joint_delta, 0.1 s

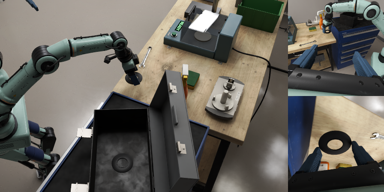R joints -30 46 -36 51 -1 65 17, 568 -136 88, 31 -6 -95, 22 98 0, 80. L joints -1 -17 -32 100 47 91 65, 259 277 295, 40 -85 -34, -91 -36 -18, 94. Torso joints 288. Camera 241 -1130 1139, 23 62 -75, 94 -34 1

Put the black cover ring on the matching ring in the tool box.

R484456445466488593603486 L500500501499500500501500
